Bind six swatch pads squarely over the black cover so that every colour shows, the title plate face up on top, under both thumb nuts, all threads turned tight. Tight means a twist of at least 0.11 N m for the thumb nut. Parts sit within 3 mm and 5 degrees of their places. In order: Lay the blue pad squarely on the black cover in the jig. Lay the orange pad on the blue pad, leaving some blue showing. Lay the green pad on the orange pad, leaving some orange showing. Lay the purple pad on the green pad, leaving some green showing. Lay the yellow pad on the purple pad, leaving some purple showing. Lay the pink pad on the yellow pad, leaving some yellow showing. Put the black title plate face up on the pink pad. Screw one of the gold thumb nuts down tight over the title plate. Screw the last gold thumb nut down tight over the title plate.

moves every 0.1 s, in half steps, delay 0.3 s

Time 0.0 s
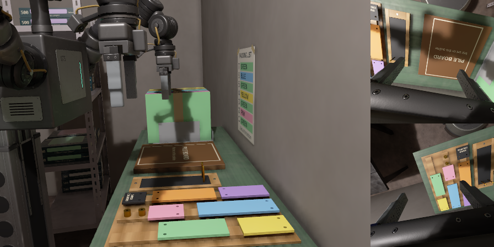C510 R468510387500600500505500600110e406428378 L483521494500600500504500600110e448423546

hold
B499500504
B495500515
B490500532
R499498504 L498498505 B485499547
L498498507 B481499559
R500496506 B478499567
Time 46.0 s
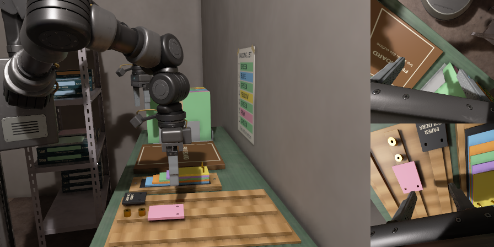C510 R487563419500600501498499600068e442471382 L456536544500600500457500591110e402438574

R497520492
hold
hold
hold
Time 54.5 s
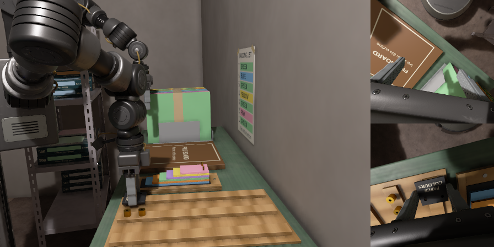C510 R462577427500600500499500600057e440478379 L456536544500600500457500591110e401438574

R505456502
R511432509
R532428521
R560450539
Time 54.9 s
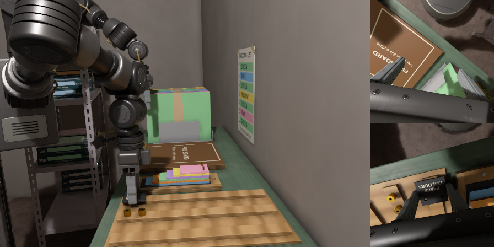C510 R462575427500600500499500600057e440476379 L456536544500600500457500591110e401438574

R581476552
R595494560
R600500563
R600502563501498497500
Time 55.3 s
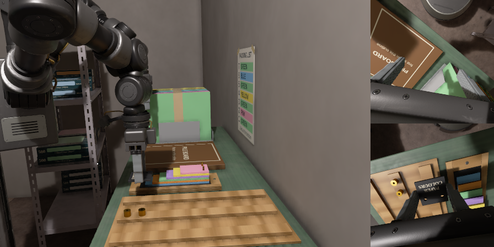C510 R468563431500600500499500600057e440465385 L456536544500600500457500591110e401438574

R597502560
R589502556
R575502546
R553502532e532514538
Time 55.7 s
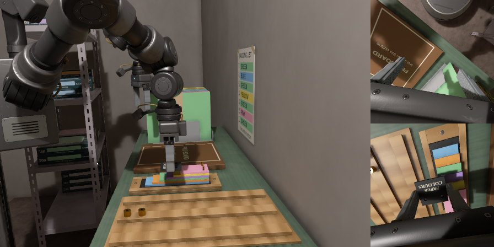C510 R488562443499600499499501600057e455460402 L456536544500600500457500591110e401438574

R529500517e519518512
hold
hold
hold
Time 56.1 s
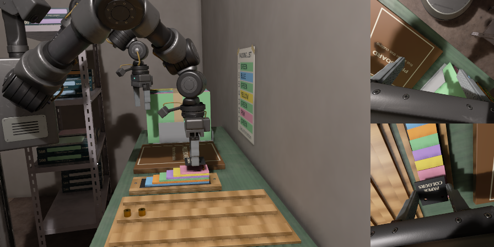C510 R503563453500600500498500600057e464460416 L456536544500600500457500591110e401438574

hold
R500504500
R500510500500502500500
R500516500
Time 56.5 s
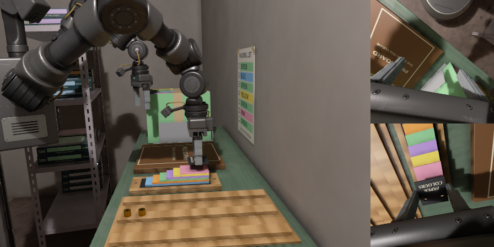C510 R504563454500600500498500600057e465461416 L456536544500600500457500591110e402438574

R500518500
R498518501
R498516501500500500511
R500510500
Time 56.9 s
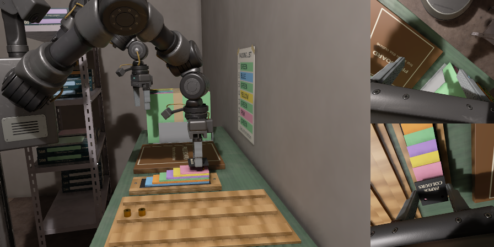C510 R504565454500600500499500600057e466462416 L456536544500600500457500591110e402438574

R500504500
hold
hold
hold
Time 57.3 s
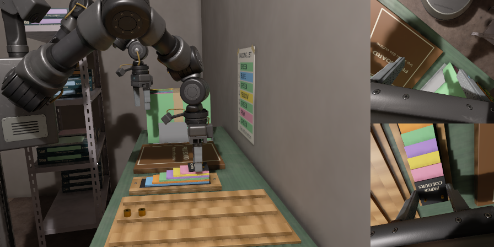C510 R504568454500600500499500600062e467464416 L456536544500600500457500591110e402438574

R499488498
R496474493
R481468475
R463472454500496500500
R453484436500474500500
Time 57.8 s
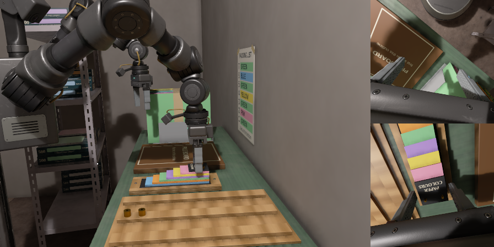C510 R504567454500600500499500600068e467464416 L456536544500600500457500591110e402438574

R452494434500450500460
R458500445500430500460
R467500459498420501460
R473500465498414501464
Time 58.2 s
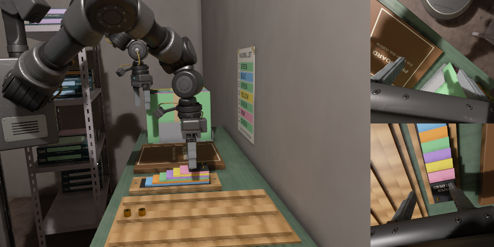C510 R498562446500600500493500600068e460462407 L456536544500600500457500591110e402438574

R476500466498412501500
R475500464500414500500
R473500465500414500500
R474500467498414501500
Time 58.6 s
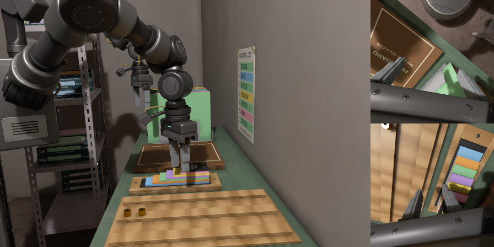C510 R491562436500600500443500582034e452462397 L456536544500600500457500591110e402438574

R474500467498412501500
R474500467498414501500
R476500466500412500500
R476500466500414500500
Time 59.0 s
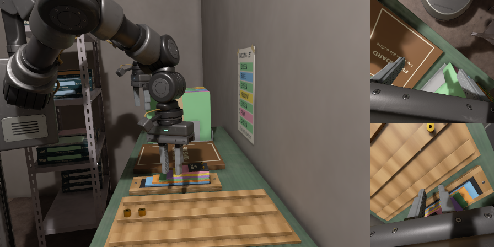C510 R486562429500600500406500535027e446463391 L456536544500600500457500591110e402438574

R473502465500412500500
R473500465498414501500
R474500467498414501500
R474500467498414501500
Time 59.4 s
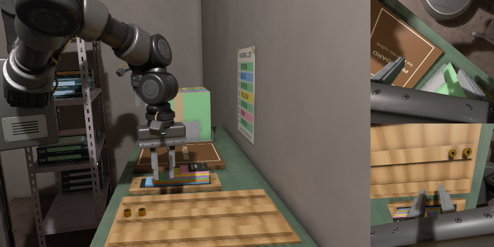C510 R481562422500600500403500475027e440465385 L456536544500600500457500591110e402438574

R473504465500414500500
R470510457500418500500
R467518454500428500500
R473524465500454500500
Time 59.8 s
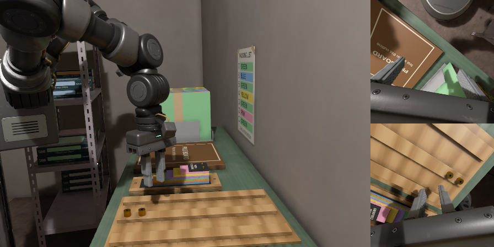C510 R475563415500600500434500425027e433465380 L456536544500600500457500591110e402438574

R485526482500478500500
R494518494
hold
hold
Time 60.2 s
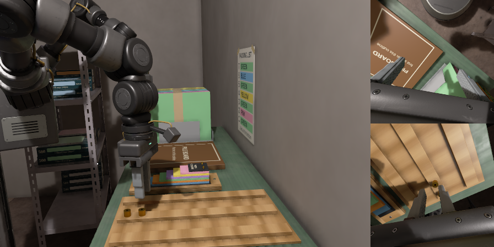C510 R470566407500600500476500403027e425465376 L456536544500600500457500591110e402438574

hold
hold
hold
R500508500
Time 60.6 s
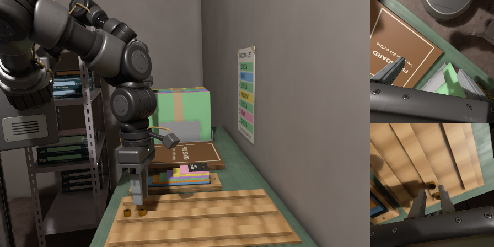C510 R469568406500600500479500402027e425467376 L456536544500600500457500591110e402438574

R500518500
R500528500
R500534500
R498532501
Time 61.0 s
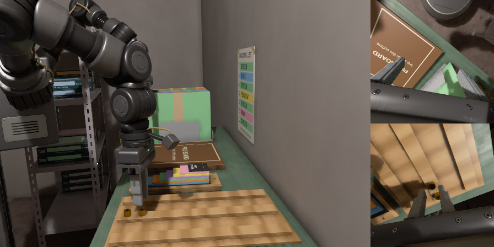C510 R469569406500600500479500402027e426467376 L456536544500600500457500591110e402438574

R498524501498500501473
hold
R500502500
hold
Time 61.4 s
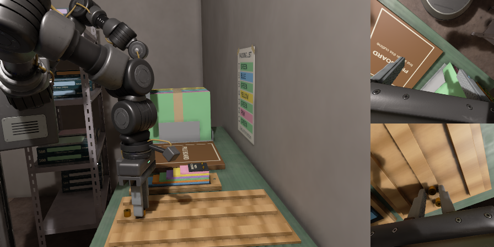C510 R469576406500600500479500402027e428471375 L456536544500600500457500591110e402438574

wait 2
R500498500
R500486500
R501470502e490472508
R502442506500490500500
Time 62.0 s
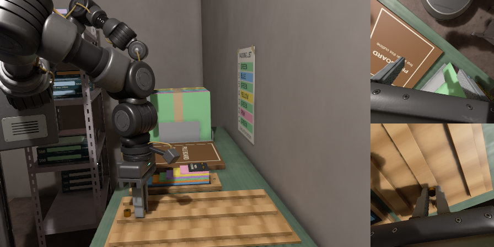C510 R469576406500600499479499402015e429473374 L456536544500600500457500591110e402438574

R506422513500478500500
R517420524500452500500
R528436537500432500500
R535460545501418502500
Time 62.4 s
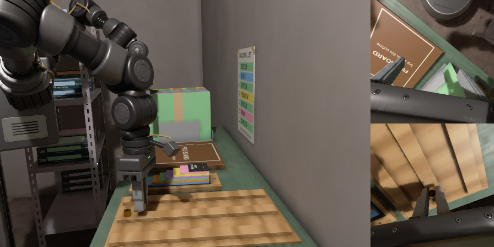C510 R469571406500600499481499402015e427468376 L456536544500600500457500591110e402438574

R538478550501414502500e542478536
R538492550502414499500e547482539
R539496552502414499500
R537500553502414499500
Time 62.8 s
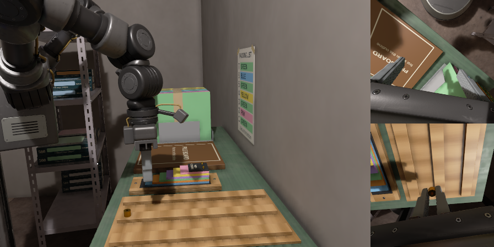C510 R474557413500600499523499403015e429460381 L456536544500600500457500591110e401438574

R538502555500414500500
R540500554500414500500
R539500552500414500500
R539500552502416499500
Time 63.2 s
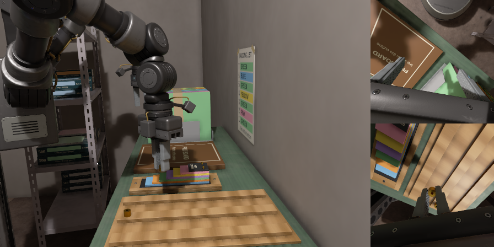C510 R481556423500600500574500433015e439456390 L456536544500600500457500591110e402438574

R537500553502416499500
R537500551502414499500
R539500552500414500500
R539500552500414500500e537502551
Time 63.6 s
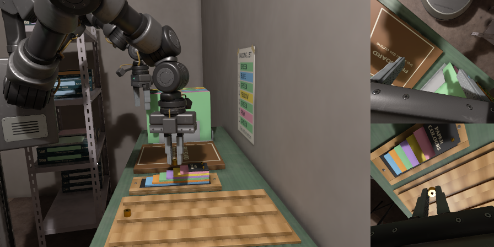C510 R489557434500600499599500486015e448453401 L456536544500600500457500591110e402438574

R540500556500416500500e538508548
R544502561502426499500e538510550
R547502564502440499500e540514556
R540500554500462500500e532514544
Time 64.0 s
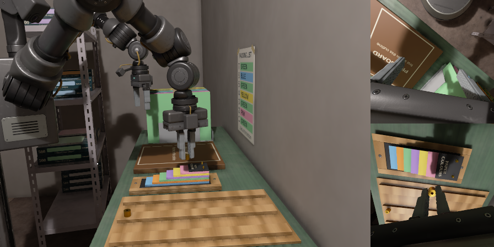C510 R497557444500600499590501544015e456451412 L456536544500600500457500591110e402438574

R527500535
R512498517
hold
hold
